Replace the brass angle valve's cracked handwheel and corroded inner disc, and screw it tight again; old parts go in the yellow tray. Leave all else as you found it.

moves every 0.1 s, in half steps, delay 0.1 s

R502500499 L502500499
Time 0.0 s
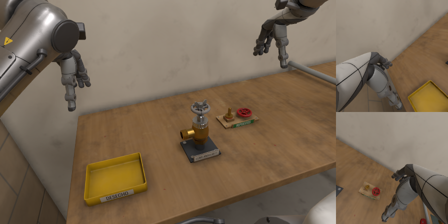C533 R573560403500600500485500599104t509490633i525612635m507613635r489613631e660537378 L441561367500600500515500401104t509510633i525388635m506387635r489387631e417561275

B499502506
B496508521
B493515537
L494500492 B492519545
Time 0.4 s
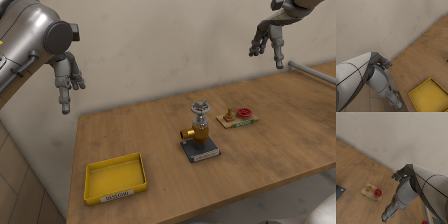C533 R570561403500600500482500598104t509490633i525612635m507613635r489613631e656537379 L439561364500600500518500402104t509510633i525388635m506387635r489387631e416561271

B493517541
B496510526
hold
hold
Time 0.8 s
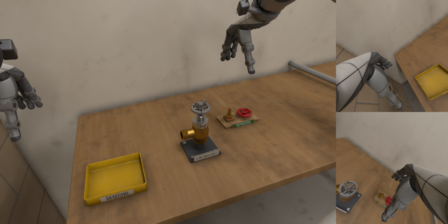C533 R547560397501600500472500596104t509490633i525612635m507613635r489613631e637537383 L421561344501600500528500404104t509510633i525388635m506387635r489387631e410561250

hold
hold
hold
hold
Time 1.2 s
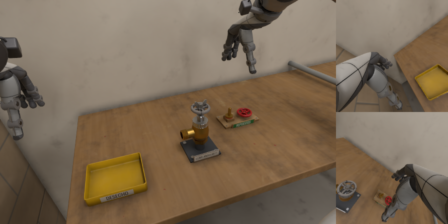C533 R548560397500600500472500596104t509490633i525612635m507613635r489613631e637537383 L422561344500600500528500404104t509510633i525388635m506387635r489387631e410561250

hold
hold
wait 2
Ri498500500m499491500r500498500
Ri496500500m499468493r499474500
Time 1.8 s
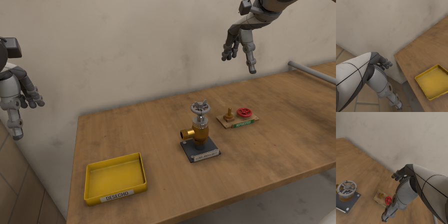C533 R548560397500600500472500596104t509490633i525612635m506612635r489613631e637537383 L422561344500600500528500404104t509510633i525388635m506387635r489387631e410561250

Ri493500500m499444471r499442481
Ri494500499m501450453r500438454
Rm503472456r501464447
Rr501489466
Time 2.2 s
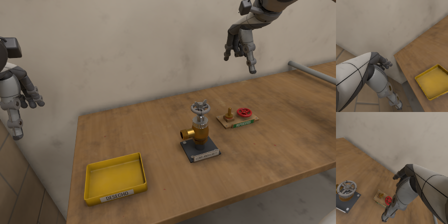C533 R548560397500600500472500596074t509490633i517609635m506551596r488547598e637537383 L422561344500600500528500404104t509510633i525388635m506387635r489387631e410561250

Rm500498491r501498487
Rr501499493
hold
Rr500501497 Lr500503500
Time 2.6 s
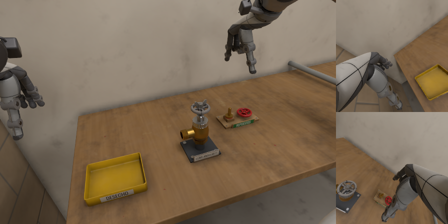C533 R548560397500600500472500596071t509490633i517608636m507547581r489543573e637537383 L422561344500600500528500404104t509510633i525388635m506387635r489387631e410561250

Lr499526500
Li501500500r499558481
Lr500561454
Lr501536447
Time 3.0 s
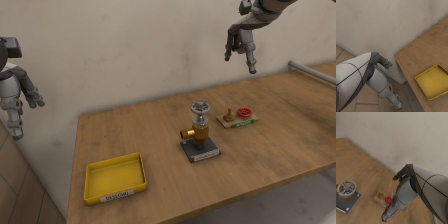C533 R548560397500600500472500596071t509490633i517608636m507547581r489544571e637537383 L422561344500600500528500404104t509510633i525388635m506387635r487434621e410561250

Lr502512466
Lr501502488
Lr501500493
R498500495t500504501i499501500 L506500501500502500500t501496501i500503501m500502500r500499495
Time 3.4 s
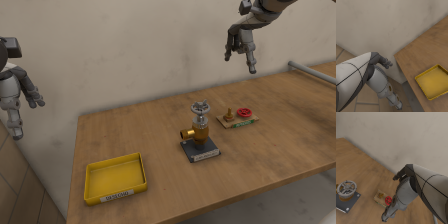C533 R548560397500600500472500596071t509490633i517608636m507547581r489544571e637537383 L422561344500600500528500404104t509510633i526388635m506387635r489457576e410561250

R478500480t501507501i499497500e484474493 L526502511500508500500t501493501i500506501m500506500
R456502461t502510501i500494500e461466494 L549504523500516500500t502490500i500509500m500509500
R432506442t502510500i500491500e433470499 L572504536500520500500t502490500i500510500m500510500
R418516433t499500500i500499500e418466497 L587506545502524501500t502490500i500509499m500510500
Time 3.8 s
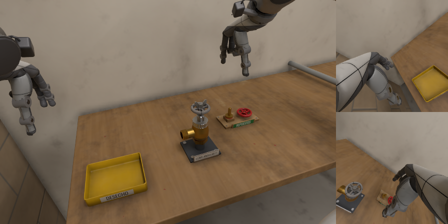C533 R542561392500600500472500596059t510499634i516602636m507547581r489544571e633533383 L428561348500600500521500402089t510501634i526397636m506395635r489456572e410560252

R412528431t500505500i500494500m500500498r500500498e412464492 L598508551502526501500t501495500i500509500m500510500
R420538434t500501500i500499500m500500499r500499500e415480494 L599508552501526498500t501496500i500504500m500505500
R438544447501498503500i500498499r500500501 L601508553501526498500t501496500i500504500m500505500
R461540465t500502499i500499499m500500501r500500501 L601510553501528498500i500502500m500501500r500500499
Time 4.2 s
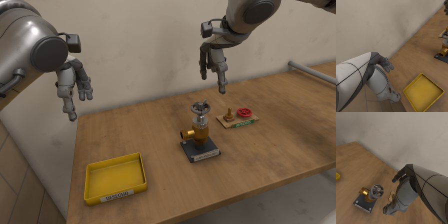C533 R525567379501600500472500596053t511503634i516598636m507547579r489543571e616527381 L447563358499600499504499400071t511493634i526406636m506405635r489456572e409562269

R484524482 L602516551501530498500t500491500i500505500m500504500r500500497
R497508492t500501500i500496501 L597528549501528498500t499500500i500501500m501500500r500501500
Rt500501500i500500501 L589544546503526499500t500495500i500503500m500504500r500500501
Ri500501500 L579560539503526499500t500503500i500499500m501500500
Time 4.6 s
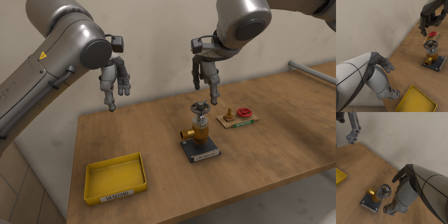C533 R521571376500600500471499596050t511505634i516595636m507547580r489543571e609528382 L467568369500600499484499401063t512488634i526409636m507408635r489457570e412567289

L562578529501526498500m500499500
L543588521501524498500m500499500
L526578511500522500500
L512560503502518501500
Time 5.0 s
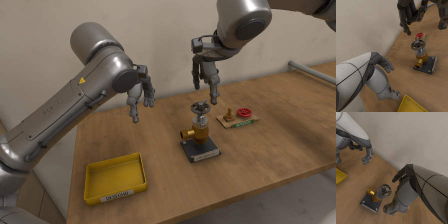C533 R521571376500600500471500596050t511506634i516597635m507547580r489543571e609528382 L478583375500600500467500406065t512490634i526409636m507408635r489456571e415577299

Rt500499500 L504532500503512499500
hold
L503500499500500500500
hold
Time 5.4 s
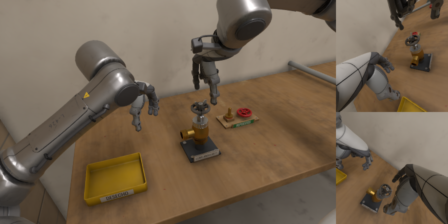C533 R521571376500600500471500596051t511505634i516597635m507547580r489543571e609528382 L479589375500600501460501408065t512490634i526409636m507408635r489456571e415583297

hold
L501498498
hold
L502498496
R503500497
L502498496
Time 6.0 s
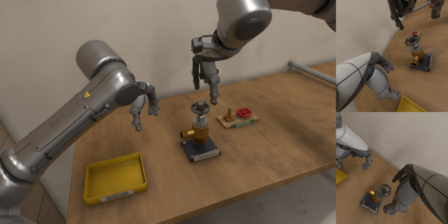C533 R521571376500600500471500596051t511505634i516597635m507547580r489543571e609528382 L479589375500600500461500408065t512490634i526409636m507408635r489456571e415582297

hold
hold
R501502498 L503500499
R500522500500504500500
R499542502498506499500
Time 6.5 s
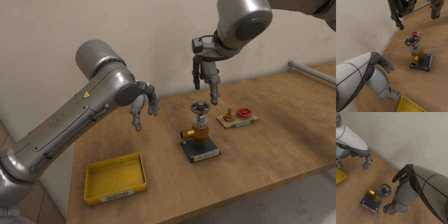C533 R521571376500600500471500596051t511505634i516597635m507547580r489543571e609528382 L479589375500600500461500408065t512490634i526409636m507408635r489456571e415582297

R499550502
R500542500
R501530498
R500522496
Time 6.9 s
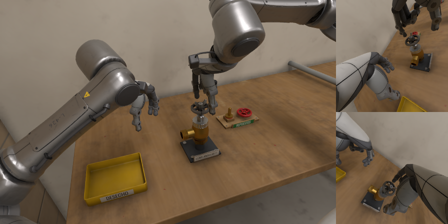C533 R520580376500600499474501596051t511505634i516597635m507547580r489543571e608532384 L479589375500600500461500408065t512490634i526409636m507408635r489456571e415582297

R491512490
R486504481
R491500476
R500500474
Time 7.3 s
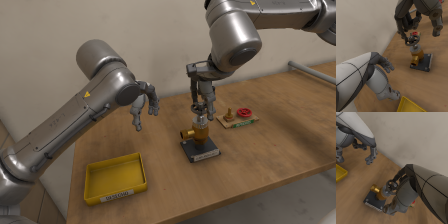C533 R519583375500600499474501596051t511505634i516597635m507547580r489543571e605533384 L479589375500600500461500408065t512490634i526409636m507408635r489456571e415582297

R507500475
R509498475i500495501
R506498476i500490501
R508498477i500485502
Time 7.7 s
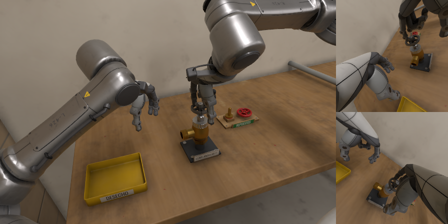C533 R519583371500600500474500597056t511505634i516608634m507547580r489543571e604532383 L479589375500600500461500408065t512490634i526409636m507408635r489456571e415582297

Ri501480503
Ri501476503
Ri501474503
Ri500483500
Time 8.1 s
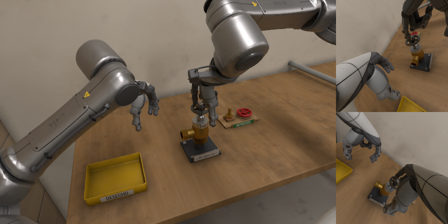C533 R519583369500600499474501596052t511505634i517600635m507547580r489543571e604532383 L479589375500600500461500408065t512490634i526409636m507408635r489456571e415582297

Ri499501500
Ri499510500
R501500498i500511500
hold
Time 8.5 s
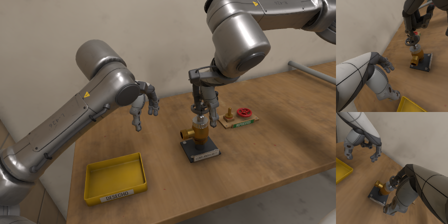C533 R520583368500600499474501596048t511505634i516590636m507547580r489543571e603531383 L479589375500600500461500408065t512490634i526409636m507408635r489456571e415582297

Ri500503500
hold
hold
R507498499
R512498497
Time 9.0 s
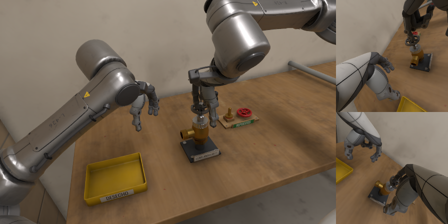C533 R519583368500600499474501596051t511505634i516597636m507547580r489543571e603531383 L479589375500600500461500408065t512490634i526409636m507408635r489456571e415582297

R518498495
R523500497
R530500500i499500499
R533500514
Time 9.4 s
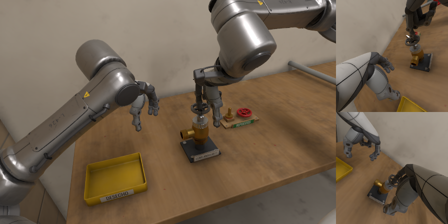C533 R522583367500600500473500596051t511505634i517597636m507547580r489543571e606531383 L479589375500600500461500408065t512490634i526409636m507408635r489456571e415582297

R528498530
R513498541i499500500
R490500542i499501500
R469502530
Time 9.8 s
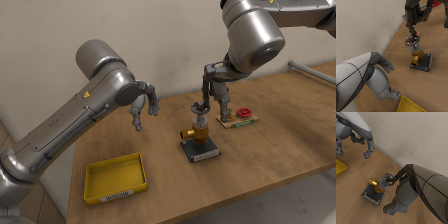C533 R527582373500600499473501596050t511505634i516594635m507547580r489543571e613533384 L479589375500600500461500408065t512490634i526409636m507408635r489456571e415582297

R457502509i499504500
R458500486502500501500i500505500
R468498464
R490498452i502501500
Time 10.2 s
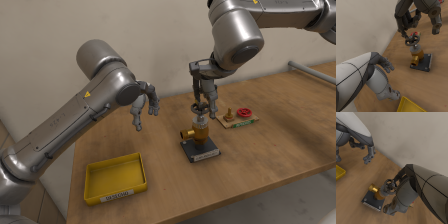C533 R520583376500600499474501597051t511505634i514598635m507547580r489543571e607533384 L479589375500600500461500408065t512490634i526409636m507408635r489456571e415582298

R516498453i502498500
R536498468
R548500490i501495501
R545500513
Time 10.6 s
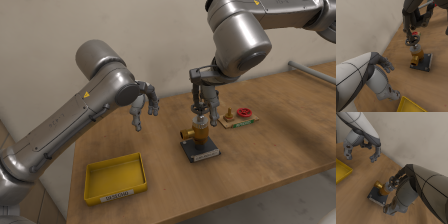C533 R521582368500600500474500596053t511505634i517600635m507547580r489543571e605531383 L479589375500600500461500408065t512490634i526409636m507408635r489456571e415582297

R533500534i499496501
R511500544i498498500
R488500543
R466500527i499503499
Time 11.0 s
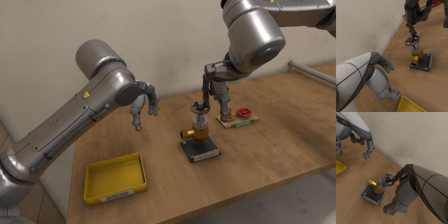C533 R527582373500600500473500596049t511505634i517593636m507547580r489543571e613532384 L479589375500600500461500408065t512490634i526409636m507408635r489456571e415582297

R456500507i499505499
R457500483i500506500
R471500461i501504500
R493500451
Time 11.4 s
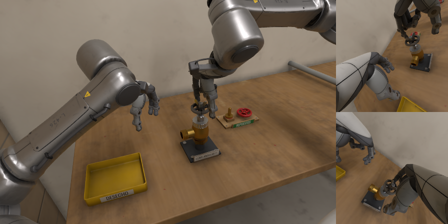C533 R520582376500600500474500597051t511505634i515598635m507547580r489543571e606533384 L479589375500600500461500408065t512490634i526409636m507408635r489456571e415582298

R518498453i502498500
R537498470i501496500
R549500493i501495501
R543500517i500496501
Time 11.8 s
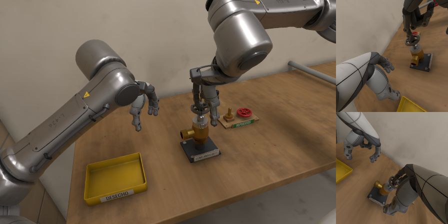C533 R521582368500600500474500596052t511505634i517600635m507547580r489543571e605531383 L479589375500600500461500408065t512490634i526409636m507408635r489456571e415582297

R530500535i499496500
R508500543
R484500541
R465500526i499504500
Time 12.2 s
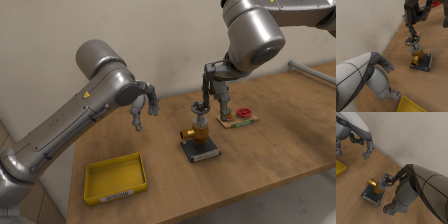C533 R527582373500600500473500596049t511505634i517592635m507547580r489543571e613532384 L479589375500600500461500408065t512490634i526409636m507408635r489456571e415582297

R456500505i499506500
R459500480i500506500
R472500459i501504500
R497500451
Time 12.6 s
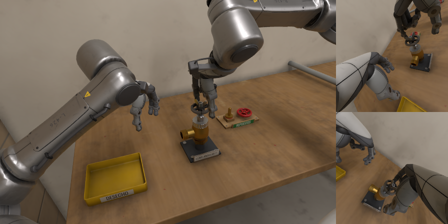C533 R519582376500600500474500597051t511505634i515598635m507547580r489543571e606533384 L479589375500600500461500408065t512490634i526409636m507408635r489456571e415582298

R522498455i502498500
R540498474i501496501e527474492
R548498495i501495501e547472492
R542498518i500495501
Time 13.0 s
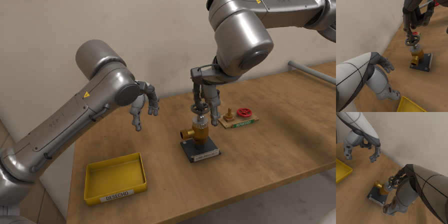C533 R521582368500600500474500596053t511505634i517600635m507547580r489543571e605530382 L479589375500600500461500408065t512490634i526409636m507408635r489456571e415582297

R528500536
R505500544i498499500
R487500536i498501499
R475500522i498503499
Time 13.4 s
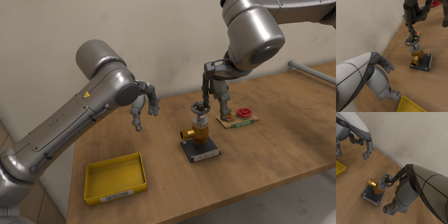C533 R527582372500600500473500596049t511505634i518593636m507547580r489543571e613529383 L479589375500600500461500408065t512490634i526409636m507408635r489456571e415582297

R472500510i499505499
R476502500i500507499
R481502494i501506499
R484500491i502504500
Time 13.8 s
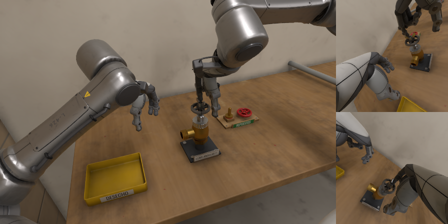C533 R522582377500600500474500597050t511505634i514595635m507547580r489543571e610530383 L479589375500600500461500408065t512490634i526409636m507408635r489456571e415582297

R490498489
R493498497500502500500i502500501
R494498513500506500500i502498501
R495498522500520500500t501503499i501498500
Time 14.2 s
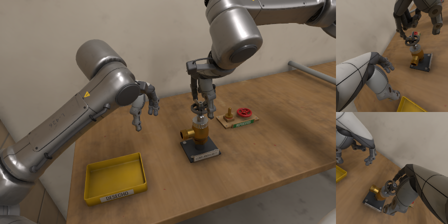C533 R519581376500600500474500597053t511505634i516600635m507547580r489543571e606529382 L479589375500600500461500408065t512490634i526409636m507408635r489456571e415582297

R499498522500540500500t502507496
R504498517502556501500t502509492i499500500e461460474
R508500517502566501500t502510490e458436457
R509498515502566501500t502509492e457430448
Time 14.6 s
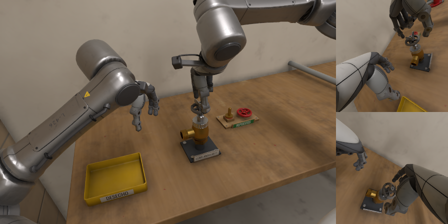C533 R518581380500600499499501600044t513512630i517598635m507547580r489543571e601526380 L479589375500600500461500408065t512490634i526409636m507408635r489456571e415582297

R507498514500560500500t502510496e455444452
R505498509500544500500e465462465
R505500504500522500500e481482483
R504500500
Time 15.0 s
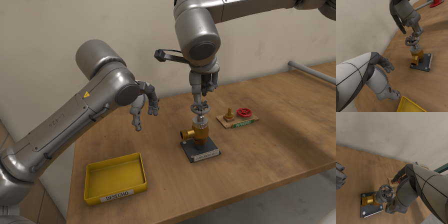C533 R519581383500600500539500592032t515524622i516599635m507547580r489543571e593514371 L479589375500600500461500408065t512490634i526409636m507408635r489456571e415582297

hold
hold
hold
Rt498493504i500497500
Rt498494505i501492501m500500498r500500498
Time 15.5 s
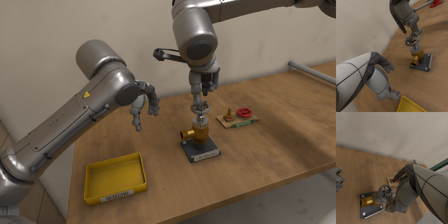C533 R520581383500600500542500591031t516525622i516598635m507547580r489543571e593514370 L479589375500600500461500408065t512490634i526409636m507408635r489456571e415582297

Rt498491504i500499500m500499500r501500500
Rt500498498i500499499r500500501
Rt501503495i500497495m500500501r500500501
Rt502508496i500492492
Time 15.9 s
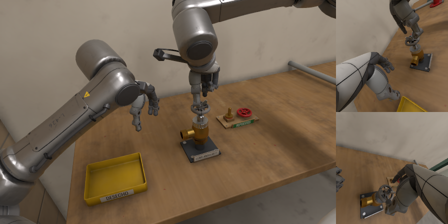C533 R520581383500600500542500591037t514517626i516595635m507547580r490543571e593514370 L479589375500600500461500408065t512490634i526409636m507408635r489456571e415582297

R503502499t501507498i500491490
R503504499501498498500i500491493
R503506499501494498500i500491496
R501506498500494500500i501490499
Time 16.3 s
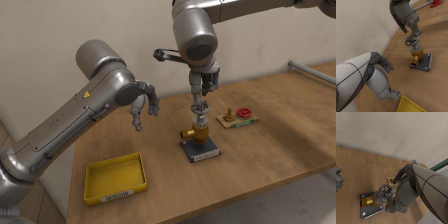C533 R520582383500600500541500591024t516525622i517583625m507547580r489543572e593514370 L479589375500600500461500408065t512490634i526409636m507408635r489456571e415582297

R503506499499494502500t500502500i501490500
R503508499500494500500t501503500i501495500
R503510499i501495500
R501510498502498501500t500504500
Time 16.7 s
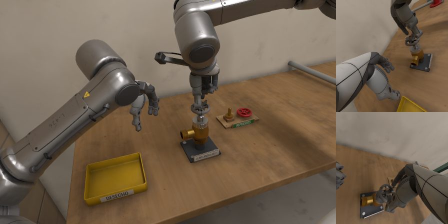C533 R520583383500600500538500593017t516526622i518572624m507547580r489543572e593514371 L479589375500600500461500408065t512490634i526409636m507408635r489456571e415582297

R501508498t501504500
R503508499t500500501
R503508499t500503499i500495498m500500499r500500499
R503506499t500502500i499500500m499500500r499500500
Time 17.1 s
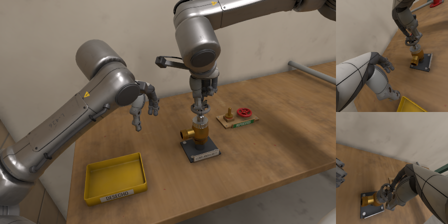C533 R520585383500600500536500593011t516531622i518569624m507547580r489543572e593515372 L479589375500600500461500408065t512490634i526409636m507408635r489456571e415582297

R503504499m500500501r499500500
R503504499t500500501i500501501m500500501r500500501
R503504499t500503500r501500500
R501502498500498500500t501505500
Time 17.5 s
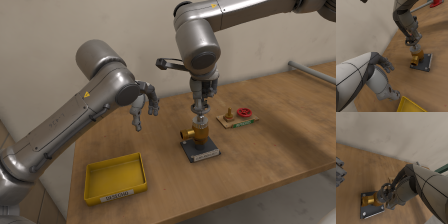C533 R520586384500600500536500593009t517532622i518569624m507547580r489543571e593516372 L479589375500600500461500408065t512490634i526409636m507408635r489456571e415582297

Rt501505500
Rt501505500
R503500497500498500500t501505500
Rt501505500
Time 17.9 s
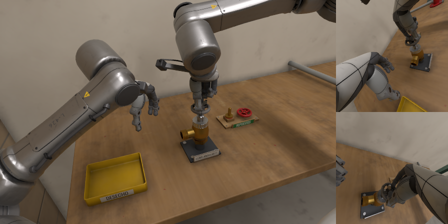C533 R520586383500600500535500594004t518538622i518568624m507547580r490543571e593516372 L479589375500600500461500408065t512490634i526409636m507408635r489456571e415582297

R503500499t500501499i500497499
R502500501500496500500t500504498i500494498m500500498r500500498
R502500501500470500500t500507497i501491496m500500496r500500497
R504500500500438500500t501508497r500500497
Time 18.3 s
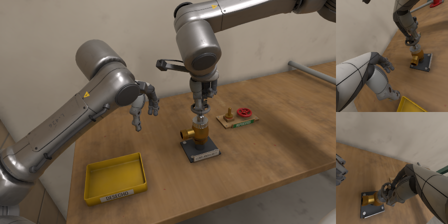C533 R520586383500600500534500594001t518539622i518567624m507547580r490543571e593516372 L479589375500600500461500408065t512490634i526409636m507408635r489456571e415582297

R504498500500416500500t501509497m500500497r500500497
R504498502499406502500t501509497m500500497r500500497
R502498501499404502500t501509497i501493498m500500497r500500497
R502498501499404502500t500508497m500500497r500500497
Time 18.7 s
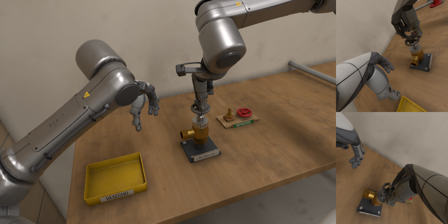C533 R520586383501600500482500598000t518540622i519565623m507547575r490543567e607518376 L479589375500600500461500408065t512490634i526409636m507408635r489456571e415582297

R501500503499404502500t501509497m500500497r500501497
R501500503499406502500e576562527
R501496503499434502500t501508497m500500497r500501498
R500492500499470502500
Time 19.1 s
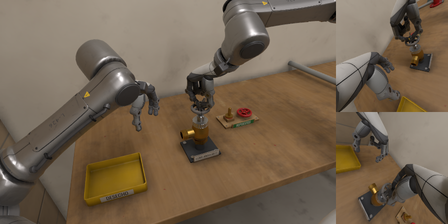C533 R520586384501600500425501566000t518540622i519565623m507547571r490544563e624529382 L479589375500600500461500408065t512490634i526409636m507408635r489456571e415582297

R500486500t501509497m500501498r499501498
R500482500
R500476500
R501472498t501509497m500501499r500501499
